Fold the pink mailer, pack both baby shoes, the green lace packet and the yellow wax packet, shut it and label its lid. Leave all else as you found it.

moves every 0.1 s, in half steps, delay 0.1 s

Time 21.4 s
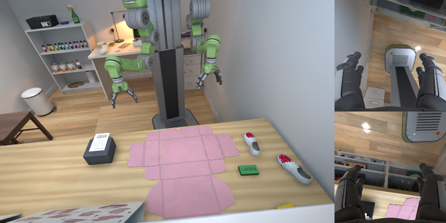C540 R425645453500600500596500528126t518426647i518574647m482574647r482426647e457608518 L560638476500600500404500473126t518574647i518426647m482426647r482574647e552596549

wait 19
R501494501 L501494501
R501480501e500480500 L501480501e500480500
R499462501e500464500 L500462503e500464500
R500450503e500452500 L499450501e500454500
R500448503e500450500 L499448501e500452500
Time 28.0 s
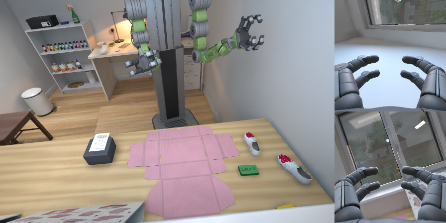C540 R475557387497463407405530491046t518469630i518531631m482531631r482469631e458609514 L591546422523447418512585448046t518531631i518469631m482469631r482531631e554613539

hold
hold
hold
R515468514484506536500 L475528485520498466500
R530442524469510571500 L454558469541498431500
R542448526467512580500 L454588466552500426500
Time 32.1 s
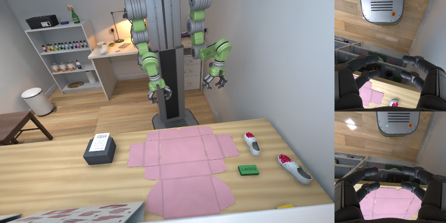C540 R483642448512599503596488527046t518469630i518531631m482531631r482469631e458608515 L567642472488599496595512527046t518531631i518469631m482469631r482531631e553608542

B525495486
B536492479
B545490473
B552488470
B556487468
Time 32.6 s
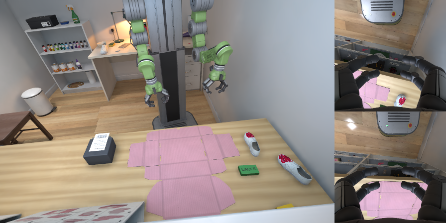C540 R477642433512599502597488520046t518469630i518531631m482531631r482469631e456608499 L562642451488599497597513521046t518531631i518469631m482469631r482531631e553608519

B558487467
B556487467
B552488469
B545490473
B536492479
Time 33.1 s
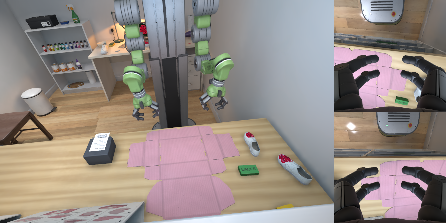C540 R464642407512599501599488509046t518469630i518531631m482531631r482469631e451608476 L551643415488599499599512509046t518531631i518469631m482469631r482531631e550608485

B525495485
B513497492
hold
hold
hold
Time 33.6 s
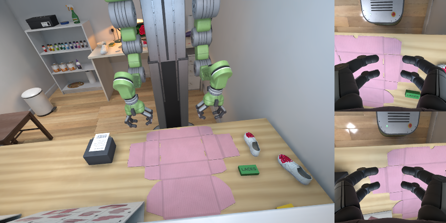C540 R459642399512599501599488505046t518469630i518531631m482531631r482469631e449608471 L546642404488599499599512506046t518531631i518469631m482469631r482531631e548608477

hold
hold
hold
hold
hold
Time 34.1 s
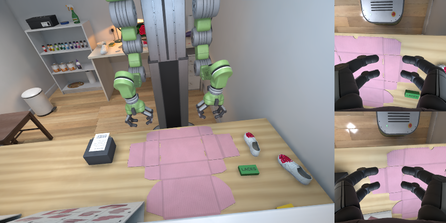C540 R460642399512599501599488505046t518469630i518531631m482531631r482469631e450608470 L546642404488599499599512506046t518531631i518469631m482469631r482531631e548608476

hold
hold
hold
hold
hold
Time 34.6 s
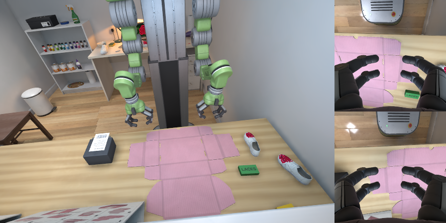C540 R460642399512599501599488505046t518469630i518531631m482531631r482469631e450608471 L546642404488599499599512506046t518531631i518469631m482469631r482531631e548608477

hold
hold
R504528504 L504528504
R510558505 L508558506
R515580505 L511580506
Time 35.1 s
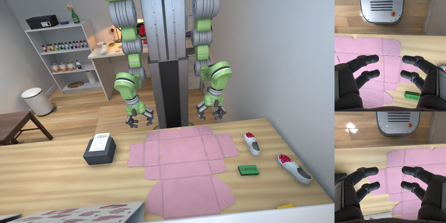C540 R461648400512599501599488505046t518469630i518531631m482531631r482469631e450611472 L547648405488599499599512506046t518531631i518469631m482469631r482531631e548610478

R515586505 L512586505
R514582506500498500500 L511582506
R511572506 L508572506
R507558505 L503558506
R504544504 L498544504
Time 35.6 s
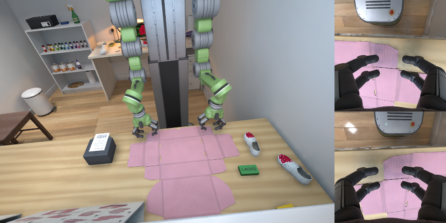C540 R464668400512599502599488506046t518469630i518531631m482531631r482469631e449613476 L549668406487599500599513506046t518531631i518469631m482469631r482531631e548613482

R503526503 L496526501
R504512502 L496512501
R510504502 L490502501
R517500504 L483500502
R520500504 L480500502
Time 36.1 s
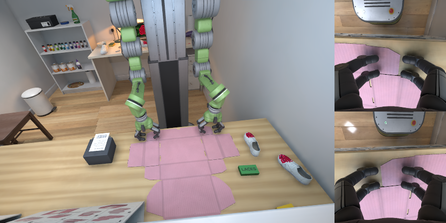C540 R466671401512599501599488506046t518469630i518531631m482531631r482469630e449613476 L547671406488599499599512506046t518531631i518469631m482469631r482531630e548613483

R518500502 L480500502
R513498502 L484498501t500499500r500499500
R510494502t500503500r500503500 L490496501t500496500
R507488502t500505500 L493488501r500495499
R504478502t500506499r500505499 L493480501t500493499r500494500
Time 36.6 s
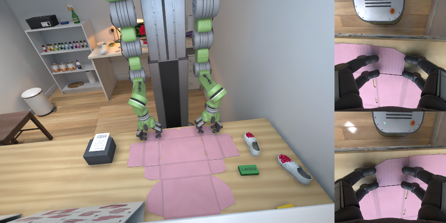C540 R468670401511599501599488506051t518465632i518531631m482531631r482465631e449613476 L545670406488599499599512506050t518536632i518469631m482469631r482535631e548613483

R507470502i500497499m500497499r500506499 L490470501t500492498r500493499
R511468501t500507498i500494498m500494498r500509498 L487468501t500494499i500501500m500501500r500495500
R517468501t500509498i500491498m500491498r500511497 L483466502i500505499m500505499r500493499
R520468501i500494498m500494498 L479468500t500492498i500508497m500508497r500490497
R525470501t500506498i500499500m500499500r500508498 L476470500
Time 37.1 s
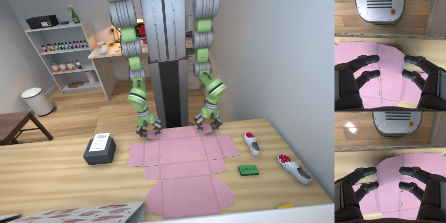C540 R469662401511599501599489506041t518467631i518523629m482523629r482468631e449613475 L544662406489599499599511506045t518535632i518473630m482473630r482534632e548612482

R528474502i500502501m500502501r500506499 L473474500t500494498i500502499m500502499r500492498
R531478502t500503500i500504501m500504501r500503500 L470478500t500495500i500499501m500499501r500494499
R525484501t500502501i500504501m500504501r500502501 L473484500t500498500i500497501m500497501r500497500
R499498501500500492500t500501501r500501501 L501498501501500510500t500499501i500497501m500497501r500499501
R466514498501500486500t500503500i500499500m500499500r500503500 L532514503501500513500t500498501i500499500m500499500r500497500
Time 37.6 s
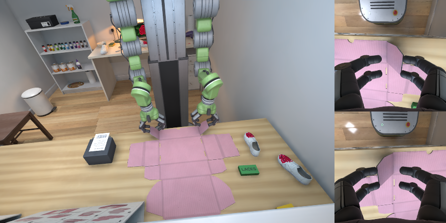C540 R473657401512599501599488506044t518468631i518527630m482527630r482469630e449612474 L540657405487599499599513506041t518532631i518474629m482474629r482531630e548612481

R444530497501500483500t500505498i500496499m500496499r500506498 L555530504501500516500t500496499i500503500m500503500r500494499
R439540498501500486500r500506498 L559540506499500514500t500496498i500504499m500504499
R459548499500500492500t500505499i500494499m500494499r500507498 L541548506498498510500t500494498i500506499m500506499r500493498
R486546502t500501501i500500501m500500501r500500501 L514546504t500498500i500501500m500501500r500498500
R510532502t500506499i500491498m500491498r500509498 L490532501t500493498i500509497m500509497r500490497
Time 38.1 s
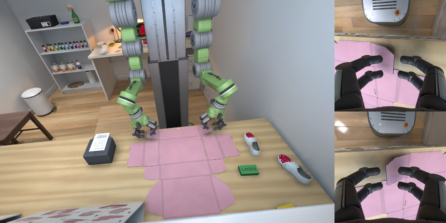C540 R463667401523597502597477506032t518474630i518522629m482522629r482476629e449613476 L550667406477597499597523506031t518525629i518479629m482479629r482523629e547613482

R527514503t500500501i500503502m500503502r500498502 L473514500t500500501i500496502m500496502r500502502
R535498503t500500501 L465498500
R538488506499500499500 L460486501
R532474503 L467474500500500503500r500503501
R518478502 L482478500
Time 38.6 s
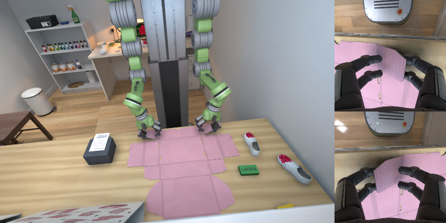C540 R471667401522597502597478506034t518475631i518525631m482525631r482474631e449613476 L542667406477597499597523506034t518525630i518475630m482475630r482525631e548613483

Ri500501500m500501500
hold
R501498501 L499498501
R515482502500500497500 L484482501499500501500
R535460503500500494500 L463460498498500504500
R548456505500500492500r500501500 L452456497500500508500
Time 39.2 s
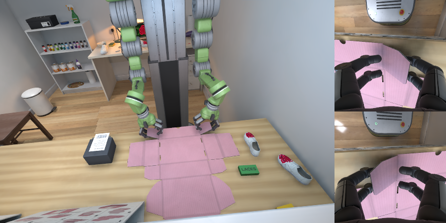C540 R474663401524597502597476506035t518475631i518525631m482525631r482474631e449613476 L539663405476597498597524506034t518525630i518475630m482475630r482526631e548612482

R551468506499500490500 L449468497501500510500
R551484503501500489500 L449484497499500511500
R551496503501500489500 L448496499499502511500r500498499
R549508504501500489500r500504499 L450508499499502511500
R549516504499500487500t500507498r500508498 L449516497498500513500t500493498r500491497
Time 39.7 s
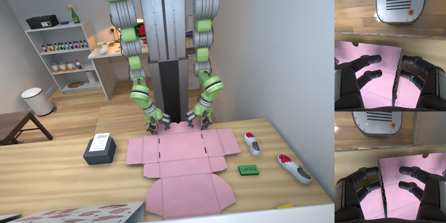C540 R485658402530595502595470506045t518465633i518526631m482526631r482465633e449612475 L528658405469595499595531506044t518535633i518475630m482475630r482535633e548612481

R548524503501500486500t500515496r500516496 L453524496498500513500t500485496r500484496
R544528504499500487500t500523494r500524494 L456530496498500513500t500477494r500476494
R537530502t500528492r500529492 L463532498t500465491r500478495
R530530503499500490500t500531490r500532491 L470528497t500453488r500488497
R528522502t500533487r500534489 L473520497t499446484r500494499
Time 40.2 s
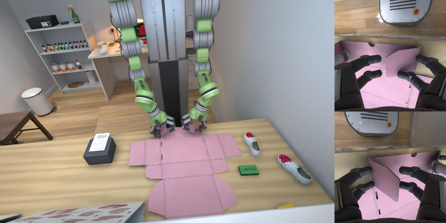C540 R490665402533594502594467506054t518456636i518526631m482526631r482456633e449613475 L523665404467594499594533505071t519561637i518475631m482475631r482519628e548612482

Rt500532486i500505500m500505500r500529490 L472516498t499447481i500495500m500495500r500507502
R511488501501502499500t500533486i500506500m500506500 L485496498498496507500t499450482i500494500r500512503
R489462497500504508500t500535485i500506499r500503499 L506468497499496499500i500495500m500495500r500515503
R471436489498504515500t500535485i500502500m500502500r500497502 L527438492498496489500r500513502
R460424482497504521500t499530486r500493504 L543424488498496480500t499465485i500501500m500499500r500507501
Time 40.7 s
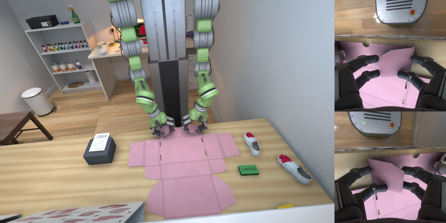C540 R487662402527596502596472507051t519465632i518531631m482531631r482487623e449612474 L526662404473596500596527505063t520544634i518465631m482466631r482528630e548612480

R454432464499504523500t499518489r500490506 L553432469500496479500t499483496i500510498m500508498r500494499
R449450441500502521500t499505495r500489506 L558450445501498480500t499491499i500524495m500519495r500486497
R456480416501502513500t500487508r500489504 L554478422502498487500t500488498i500531492m500526492r500480494
R468506402t500482511r500492502 L543504407t500501501i500504500m500503500r500502501
R476520398500500503500t500484510r500495501 L536520403t500506502i500492503m500493503r500511503
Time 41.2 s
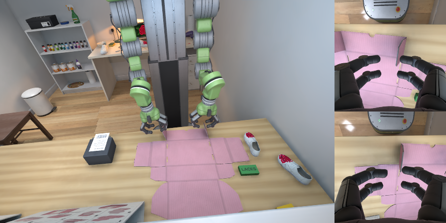C540 R476651388513599501599487506034t519481624i518531631m482531631r482473630e453610457 L539650392488599500599512506029t519524630i518479627m482479627r482517627e548609463

R477522400 L534522403
R477522402t500497501 L533522405t500504500i500494501
R477522402r500499500 L533522405m500498500
R480522405 L533522408
R479520408 L530520411
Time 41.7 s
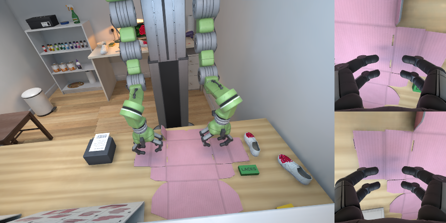C540 R470657361512599502599488506046t518469631i518531631m482531631r482469631e454603434 L548657366487599501599513506046t519531631i518469631m482470631r482531631e551603440

R483518421 L527518425
R485514435 L522514440
R491508463 L513508464
hold
R499498501
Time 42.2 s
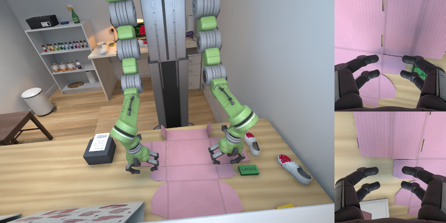C540 R467661345512599502599488506046t518469631i518531631m482531631r482469631e453596422 L553661350488599500599512506046t519531631i518469631m482469631r482531631e553595427

hold
R500498503t500502500i500499500m500499500r500501500 Lt500501500i500501500m500501500r500499500
R509494525t500505500i500495500m500495500r500505500 L499492525499502501500t500497500i500505500m500505500r500495500
R521484554500502497500 L497480559
R531476582500504497500t500501499i500498499m500498499r500502499 L494468592500504503500t500496500i500504500
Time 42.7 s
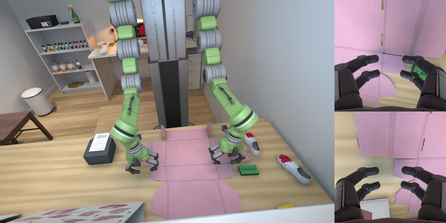C540 R468660348512599501599488506040t518473631i518529631m482529631r482471631e454599427 L553660353487599499599513505042t519530631i518471631m482472631r482528631e553599434

R536468597500504497500t500505498i500492497m500492497r500507497 L491462607500504503500t500497499i500503499m500503499r500497499
R538468603500504497500t500501500i500498500m500498500r500501500 L491462610501506504500t500500499i500501500m500501500r500499500
R540470601502504496500t500502500i500494499m500494499r500506499 L491464610501506504500t500500499i500502499m500502499r500498499e494530583
R539474597t500498501i500502501m500502501r500498501 L493466609503504506500t500496499i500508498m500508498r500492498e494526583
R539474597503502495500i500502501m500502501r500498501e498524569 L494470607501504507500t500500501i500500501m500500501r500500501e494516586
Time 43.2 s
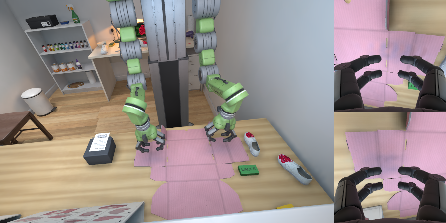C540 R477652372515599499599485502031t518476630i518523630m482523630r482477629e454607448 L551650380485599498599515501036t519527630i518475630m482476630r482525630e551608457

R537474598503502495500 L495496596502504509500t500499501i500498501m500498501r500502501e493510582
R533478602502504493500r500499501 L498528582504502513500e493512573
R522502590502502490500 L499550552502500511500e494510551
R509534573502500487500 L500556524501500507500
R502554544502500490500 L491544505
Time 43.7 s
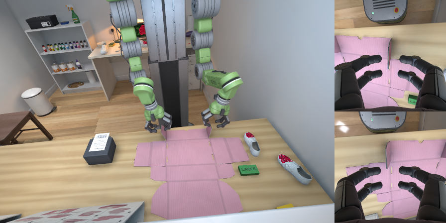C540 R485649396520598499598480500035t518474630i518525631m482525631r482475631e451612468 L550655399476597499597524500035t519525631i518475630m482475631r482525630e549611473

R500556518 L480524499501500504500
R507542505502500496500 L465504500500500506500
R521524503500500494500 L455490500500500508500
R535502503499500493500 L450488504500500508500
R544490504500500492500 L450496504501500510500
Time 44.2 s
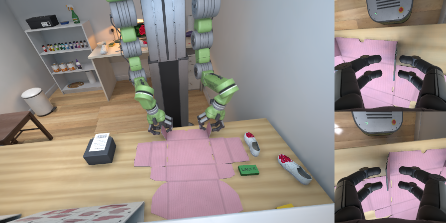C540 R488659399526597500597474500035t518474630i518525631m482525631r482475631e450613472 L542658399472596500596528500035t519525631i518475630m482475631r482525630e549611475

R550488501499500490500 L453508502499500511500
R551496500499500490500 L460518501499500511500
R545508500499500490500 L469526501500500508500
R538516501501500489500t500501500 L477530502501500507500
R530526503500500492500 L486530502498500504500
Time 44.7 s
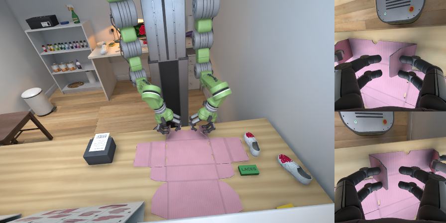C540 R500659399533594500594467500035t518474631i518525631m482525631r482475631e451613470 L532662399464593500593536500035t519525631i518475630m482475631r482525630e548612475

R523530501499500493500 L493530501
R514532501 L497522503
R507530502 L500510503t500501500i500499500m500499500r500501500
R501522501 L515486502499500493500t500507501i500494500m500494500r500506500
R499512501t500498500i500501500m500501500r500498500 L535458500501500483500t500509501
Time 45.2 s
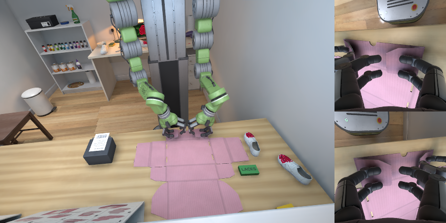C540 R505667399537593500593463500034t518475630i518525631m482525631r482475630e451613470 L531667399463593500593537500035t519525630i518474630m482475631r482525630e548612476

R483486502500500506500t500493500i500506500m500506500r500493500 L551434494501500475500t500508501
R464458502499500517500t500492500r500492500 L560424486500500470500t500503500
R448434496500500527500t500493501r500494500 L560432465500500473500t500499499
R440424487500500530500t500499500 L556450442500500479500t500497499
R438432464500500527500r500500501 L547478418501500486500
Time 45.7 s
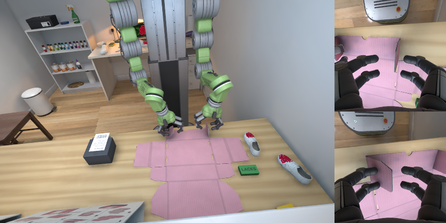C540 R497658399525597499597475500048t518467631i518531631m482531631r482468630e452612468 L545652395483599500599517500048t519533631i518469631m482469631r482531630e549609467

R444450440502500523500t500502500r500501500 L538504407
R452478420502500514500 L528518402
R463502407 L527522401
R468518402 L527522401
R471522402 L527522401
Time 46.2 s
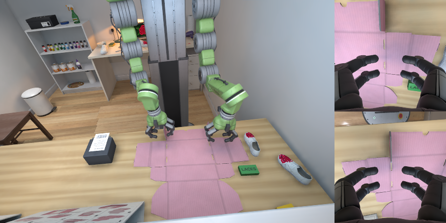C540 R484652380513599501599487500046t518469631i518531631m482531631r482468631e456608450 L554654370487599501599513500046t519531630i518469631m482469631r482531630e553603443

R471522402 L525520405
R473522401 L523520409
R474520405 L520516423
R474520411 L517514439
R477516424 L510508464
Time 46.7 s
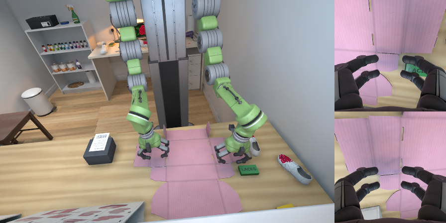C540 R477658355513599501599487500046t518469631i518531631m482531631r482468631e456600429 L560660347487599501599513500046t519531630i518469631m482469631r482531630e557590422

R482512438 L504502486
R489506464
R495500486
hold
hold
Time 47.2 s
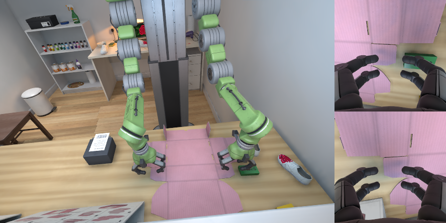C540 R474660344512599500599488500046t518469631i518531631m482531631r482468631e456595421 L561661344488599500599512500046t519531630i518469631m482469631r482531630e557588420

hold
hold
hold
R500500500
hold
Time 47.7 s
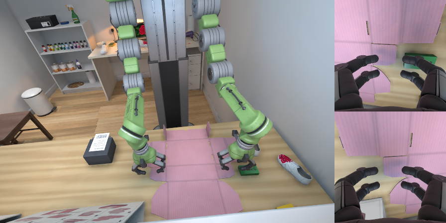C540 R474661344512599500599488500046t518469631i518531631m482531631r482468631e456595421 L561661344488599500599512500046t519531630i518469631m482469631r482531630e557588420

hold
R500506503 L470512497
R500516503 L442528493
R499522501 L445540493
R499522501 L470542497
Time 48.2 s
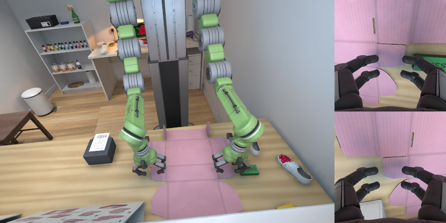C540 R474664343512599500599488500046t518469631i518531631m482531631r482468631e456594420 L553666342488599500599512500046t519531630i518469631m482469631r482531630e554587417

R500522503 L500528500
R503520503 L521510503
R503514503 L535500503
R503512503 L538500503
R500512503 L535500503
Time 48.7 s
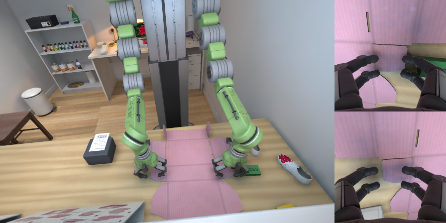C540 R475669344512599500599488500046t518469631i518531631m482531631r482468631e457594420 L558670342488599500599512500046t519531630i518469631m482469631r482531630e556584415

R500510503 L531500505
R500506503 L518498505
hold
hold
hold
hold
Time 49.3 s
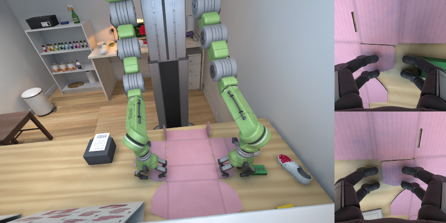C540 R475670344512599500599488500046t518469631i518531631m482531631r482468631e457594419 L562671342488599500599512500046t519531630i518469631m482469631r482531630e558583414

hold
R497498503 L498496504
L498494504
hold
R500496503
hold
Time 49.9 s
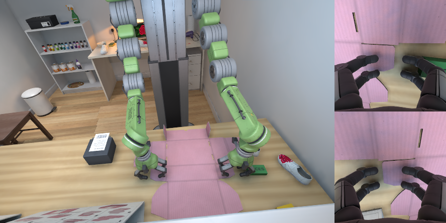C540 R474670344512599500599488500046t518469631i518531631m482531631r482468631e457594419 L562670342488599500599512500046t519531630i518469631m482469631r482531630e558583415

R500498503 L498498504
R500502503 L491498511
R500502503 L485500519
R500502503 L486502518
R503504503 L491504508
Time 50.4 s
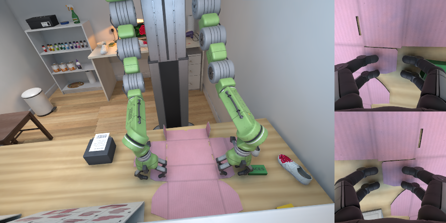C540 R475671344512599500599488500046t518469631i518531631m482531631r482468631e457594419 L560671344488599500599512500046t519531630i518469631m482469631r482531630e557587418

R510502502 L490502504
R515500502 L486500502
R518500502 L480498502
R518498502 L480496502
R514496504 L486496505
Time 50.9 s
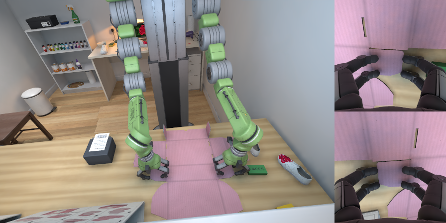C540 R478671344512599500599488500049t518466631i518531631m482531631r482467631e458593419 L556671344488599500599512500049t519533631i518469631m482469631r482533631e555587418

R510494502t500503500r500502500 L490494504r500498500
R507488502t500505499r500504500 L493486504i500503499m500503499r500495499
R505478503i500497499m500497499r500505499 L494476503t500493499i500506498m500506498r500491498
R507470502t500507498i500494498m500494498r500509498 L491470502i500506498m500506498
R511466503 L487468504t500492498i500505498m500505498r500490497
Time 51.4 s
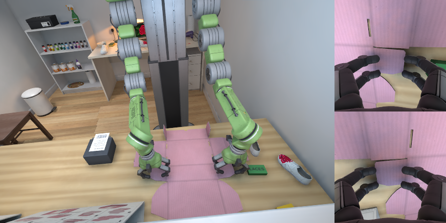C540 R478668344512599500599488500048t518465632i518529630m482529630r482466631e458594420 L556667344488599500599512500044t519534632i518473629m482474629r482533631e555589420

R517466504 L483466502t500494499i500502500m500502500r500492498
R521468503t500507498i500498499m500498499 L479468503t500496499i500499501m500499501r500494498
R525470501t500505499i500500501m500500501r500506498 L474472501i500497501m500497501r500496499
R528474502t500504500i500502501m500502501r500505499 L472476501t500498500i500497501m500497501r500498499
R531478502t500502500i500503501r500502500 L470478503t500499500i500497501m500497501r500498500
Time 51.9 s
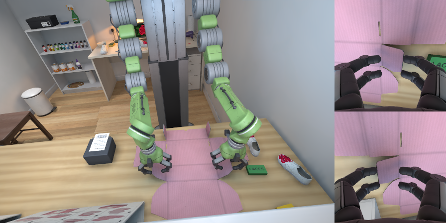C540 R482659344512599500599488500043t518467631i518526629m482526629r482469630e460593420 L552659344489599500599511500043t519532631i518473629m482473629r482531630e553589421

R525484501500498497500m500503501 L476484503r500499500
R499498501500498492500i500502501r500501501 L504498502501500507500i500498501m500498501
R466514504499500487500t500503501i500499500m500499500r500503500 L535514503501500513500t500497500i500502500m500502500r500496500
R443530503499500484500t500504499i500496499m500496499r500506499 L556528503499498517500t500496499i500504499m500505499r500494499
R440540502501500486500t500504498i500495498m500495498r500506498 L559538503499498514500t500494498i500507498m500507498r500492498
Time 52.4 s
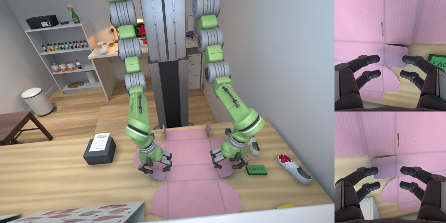C540 R479660343518598500598482500041t519470631i518527630m482527630r482471630e457594421 L556660344481598500598519501041t519530630i518473630m482473630r482528630e556589420

R457546503500500492500t500503500i500499501m500499501r500501501 L541544504500500508500t500498501i500501501m500501501r500499501
R483544502t500504499i500496499m500495499r500505499 L515544502t500497499i500505499m500505499r500496499
R510530502t500509497i500487495m500487495r500513495 L489532502t500491497i500513495m500513495r500487495
R527514503t500500501i500500501m500499500r500501500 L473514503t500499500i500501500m500501500r500498500
R535498503t500498502i500505503m500505503 L463496504i500495502m500494502r500504502
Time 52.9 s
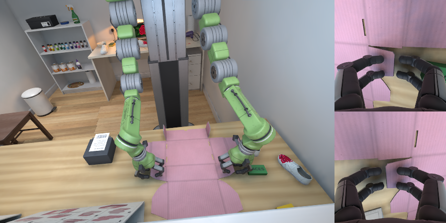C540 R476669344522598500598478500023t518478628i518517627m482517627r482481627e455594419 L558669344478597501597522501022t519521628i518483627m482484627r482518627e559586417

R538486503499500499500m500509504r500493504 L460484504m500489505r500508504
R534470502r500496502 L463472504499500501500i500495502m500494502
R530460503499500496500 L470460503498500504500r500501501
R531456502500500494500 L467456502500500506500
R538460503500500494500 L462460502501500507500
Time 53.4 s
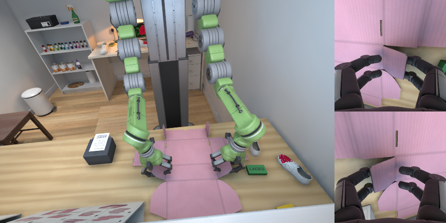C540 R485663344524597500597476500036t519474631i518525631m482525631r482474631e458594420 L549662344476597499597524501035t519526630i518475631m482474631r482526631e555589421

R544466501500500492500 L455468503501500507500
R548478503500500492500t500501499r500501499 L452476503501500510500
R551488503501500489500 L449488503501500510500t500499500r500499499
R548498503499500490500 L450500502501500510500
R542510502499500490500t500502500 L455510500499500511500
